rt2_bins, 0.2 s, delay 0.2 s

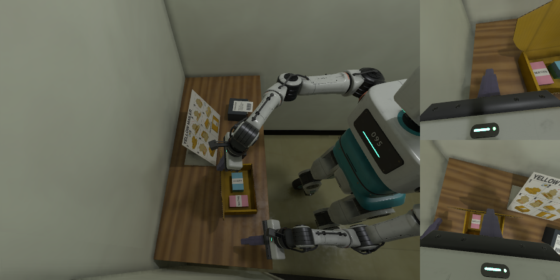R 654 -60 289, 35 -5 -94, -14 -99 0, 0. L 610 203 99, 70 -10 -71, -15 -99 0, 0. Base. Camera 660 260 1061, 2 -51 -86, -98 15 -11

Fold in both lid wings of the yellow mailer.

0 114 130 115 128 128 128 255 128 128 128 128 128 128 255 128 128 128
